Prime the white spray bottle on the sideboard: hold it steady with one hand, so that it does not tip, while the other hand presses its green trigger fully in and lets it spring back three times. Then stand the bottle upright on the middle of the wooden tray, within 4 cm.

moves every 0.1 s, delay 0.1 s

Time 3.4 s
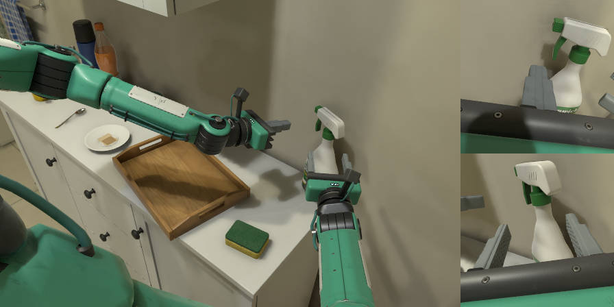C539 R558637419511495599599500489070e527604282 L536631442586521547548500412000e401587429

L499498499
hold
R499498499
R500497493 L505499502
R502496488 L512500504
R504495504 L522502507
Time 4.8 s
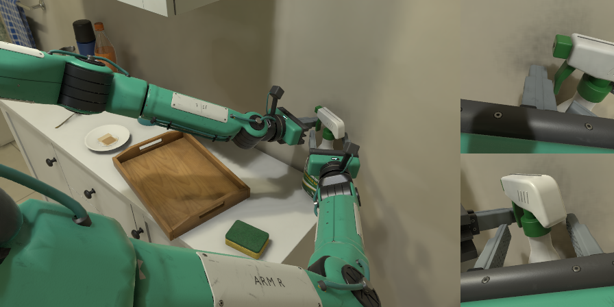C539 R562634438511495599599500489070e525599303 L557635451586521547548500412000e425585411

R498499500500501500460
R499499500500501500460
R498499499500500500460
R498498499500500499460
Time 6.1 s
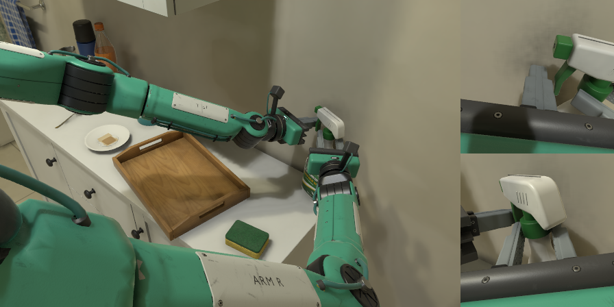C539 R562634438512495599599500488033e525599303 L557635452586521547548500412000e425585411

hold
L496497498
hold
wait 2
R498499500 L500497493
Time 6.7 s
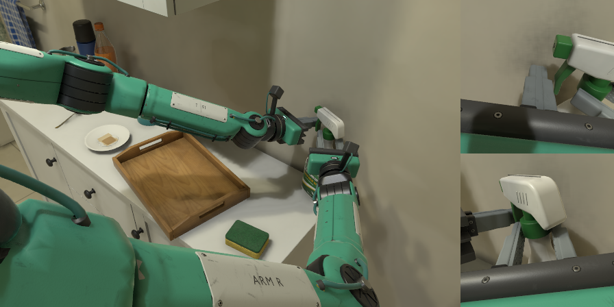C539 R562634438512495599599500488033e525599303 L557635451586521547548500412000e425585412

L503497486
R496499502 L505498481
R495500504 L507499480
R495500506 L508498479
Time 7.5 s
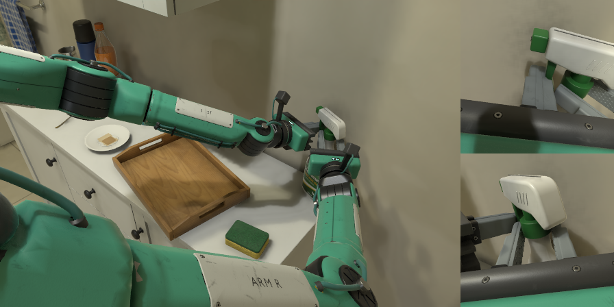C539 R563634438512494599599501488033e525599303 L559635446585521549550500413000e428586407

hold
L503497486
R494500506 L501497492
R495500504 L498497499
R495500503499499499500 L494497505
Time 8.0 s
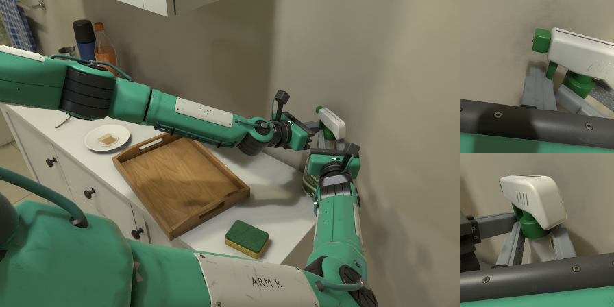C539 R563634438512494599599501488033e525599303 L559635447585521548549500413000e427586408

R496499502 L492498507
L497498500
R497499501 L502498492
R496499503 L506497484
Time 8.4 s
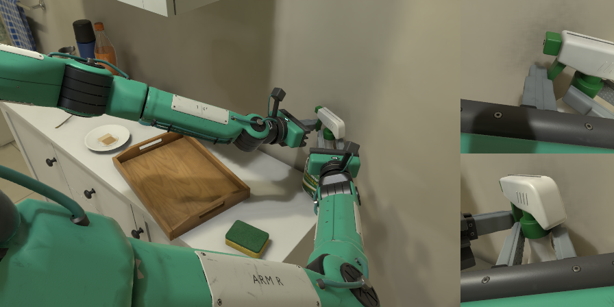C539 R563634438512495599599501488033e525599303 L558635449586521547548500412000e426586410

R493500505 L510497478
R493500507 L510496479
L507495482
hold
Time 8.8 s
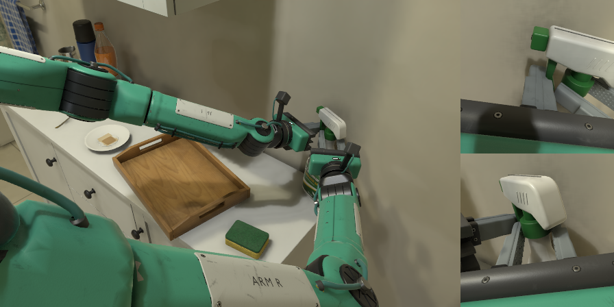C539 R563634438512494599599501488033e525599304 L560636446585521549550500413000e428586407

L505496486
R492500507 L501496492e503496500
R493500505 L496496499e499496506
R494499503 L493495506
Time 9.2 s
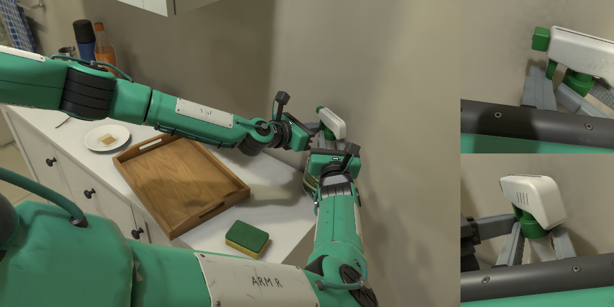C539 R563634438512494599599500488033e525599303 L559636447585521548549500413000e427586409

R495499502 L492496507
L497497499
R496499501 L501497492
R495499503 L506497484
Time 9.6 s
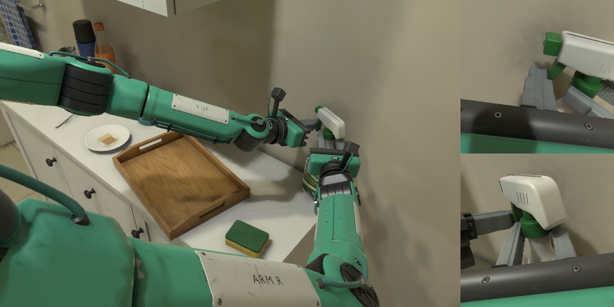C539 R562634438512494599599500488033e525599303 L558635449586521547548500412000e426585410

R494500505 L510498478
R493500506 L510496479
R492500507 L508496482
hold
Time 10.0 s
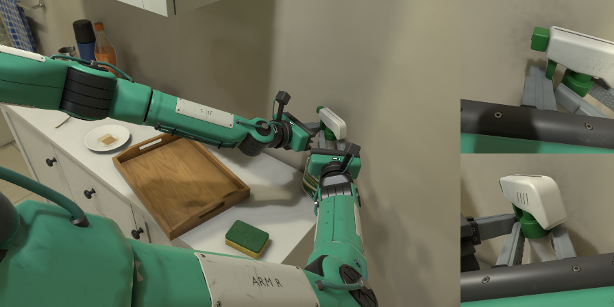C539 R563634438513494599599501487033e525599304 L560635446585521549550500413000e428586407

L504496486
R491500507 L501496492
R493500504 L497496499
R494500503 L493496506
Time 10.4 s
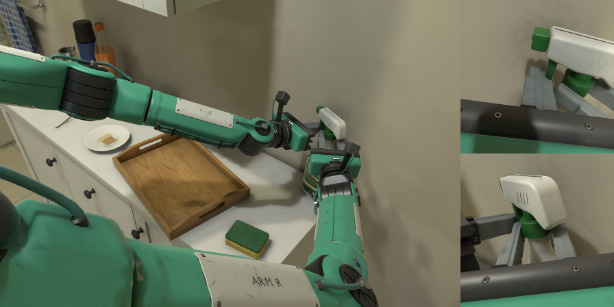C539 R563634438512494599599501488033e525599303 L559635447585521548549500413000e427586408

R495499502 L491497508
R496499501 L494498505
hold
hold
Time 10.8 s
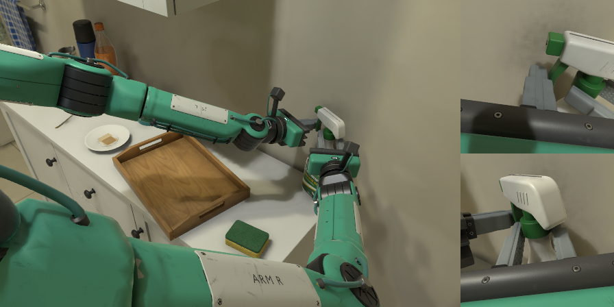C539 R562634438511495599599500489033e525599303 L557635450586521547548500412000e425586411

hold
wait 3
L497498500
hold
L497498500
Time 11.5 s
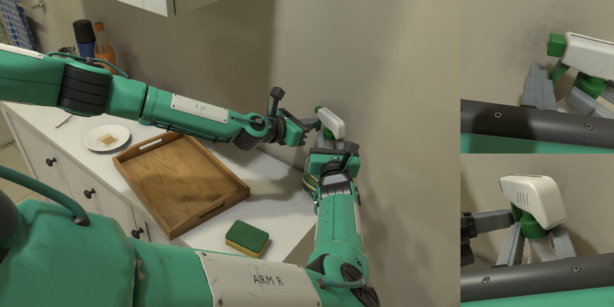C539 R562634438511495599599500489033e525599304 L557635450586521547548500412000e425586411

hold
hold
R497497499 L487495498e490499513
R497493499 L475493496e474500527
R498483500 L459492498e459501536
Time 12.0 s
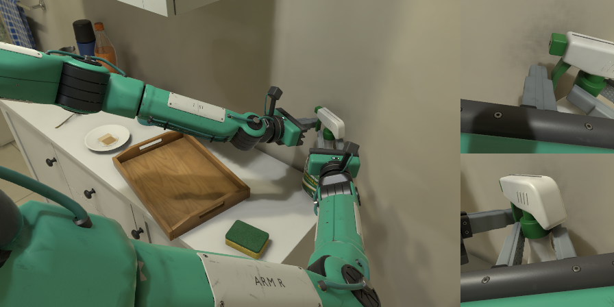C539 R562634438511495599599500489033e526599303 L553634450586521547548500412000e419586417

R498471500 L449491500e452501537
R498459500 L445491504e450499533
R498455499 L447492506e452499528
R499462499 L458493507e462498519
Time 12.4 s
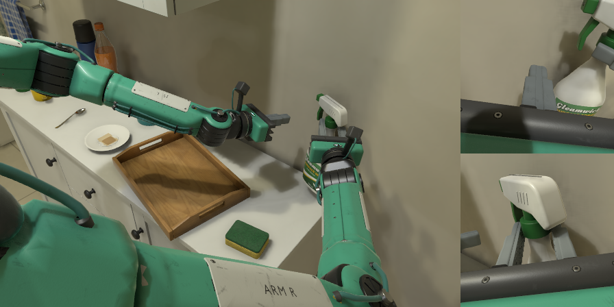C539 R562620438511496599599500489033e530596297 L531631451586521547548500412000e397585432

R499474499 L470496506e474499512
R499486500 L484497503
hold
hold
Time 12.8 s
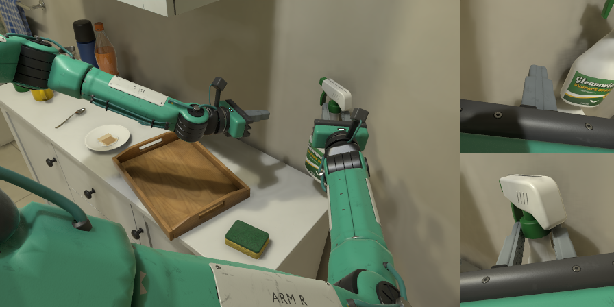C539 R562614438511495599599500489033e532595296 L523631453586521547548500412000e389585436

hold
hold
hold
hold
R497497498 L499500499
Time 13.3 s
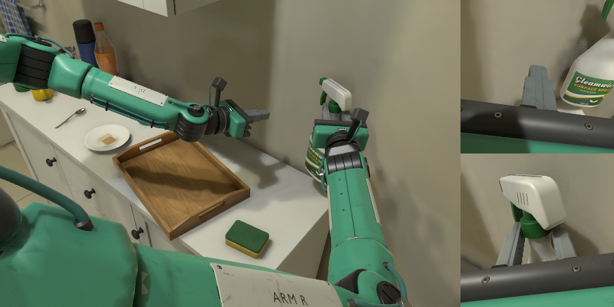C539 R562614438511495599599500489033e532595296 L523630453586521547548500412000e389585436

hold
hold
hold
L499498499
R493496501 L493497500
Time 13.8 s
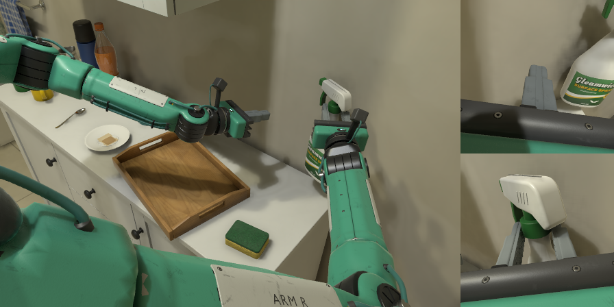C539 R562614438511495599599500489033e532595295 L524631453586521547548500412000e389585436

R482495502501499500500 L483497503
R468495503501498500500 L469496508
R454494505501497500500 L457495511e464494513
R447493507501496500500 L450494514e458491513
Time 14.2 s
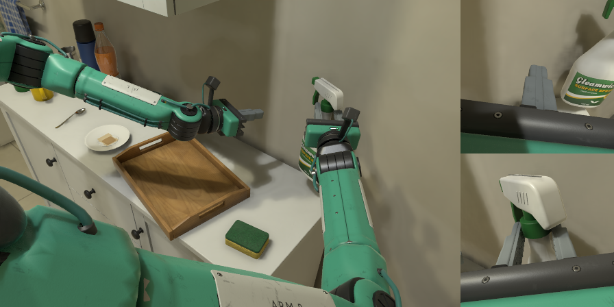C539 R550613440509495599600500491033e528600294 L512630456586521547548500412000e378584440

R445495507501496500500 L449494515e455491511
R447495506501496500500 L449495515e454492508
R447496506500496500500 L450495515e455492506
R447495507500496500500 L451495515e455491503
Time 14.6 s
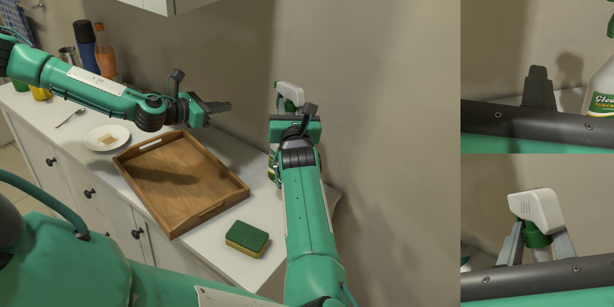C539 R530613442504494600600500496032e518609295 L493628462586521547548500412000e357580444

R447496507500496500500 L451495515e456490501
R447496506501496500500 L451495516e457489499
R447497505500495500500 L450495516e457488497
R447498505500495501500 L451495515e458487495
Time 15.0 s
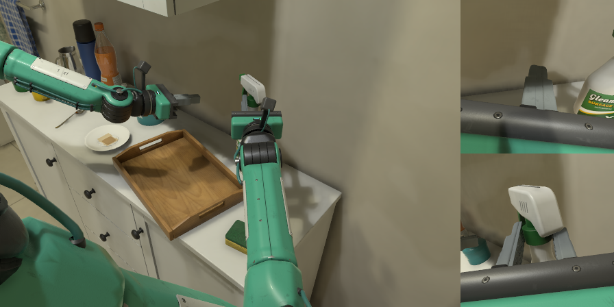C539 R508612446498494600600500502032e507617297 L472627469586521547548500412000e337574443

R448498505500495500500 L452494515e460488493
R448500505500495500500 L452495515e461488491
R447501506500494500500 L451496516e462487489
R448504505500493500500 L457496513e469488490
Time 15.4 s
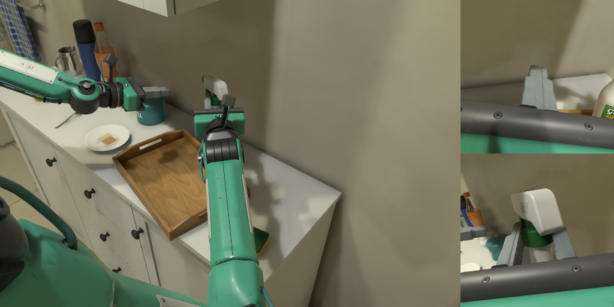C539 R482613449489495599599500511032e496621301 L448625477586521547548500412000e320568439

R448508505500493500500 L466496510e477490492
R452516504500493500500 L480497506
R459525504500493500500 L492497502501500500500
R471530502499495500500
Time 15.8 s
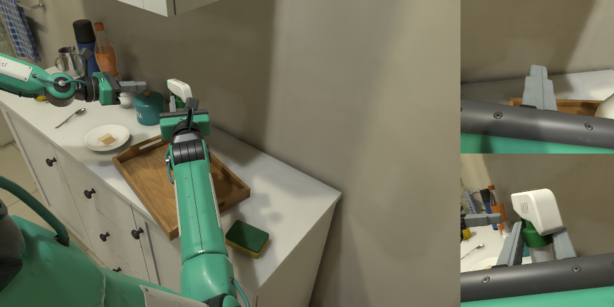C539 R462621452479493598598500521032e490622306 L438624481586521547548500412000e312565437

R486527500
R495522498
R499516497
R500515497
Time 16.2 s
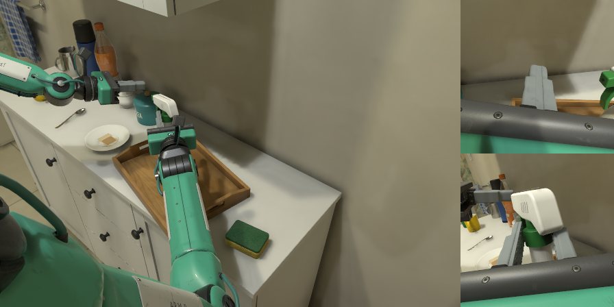C539 R458628453477492597597499523032e488622308 L438624480586521547548500412000e312565437

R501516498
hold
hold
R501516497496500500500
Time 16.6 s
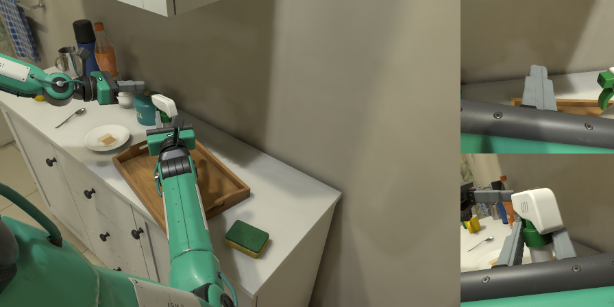C539 R458628453477491597597499523032e488622309 L438624480586521547548500412000e313565437

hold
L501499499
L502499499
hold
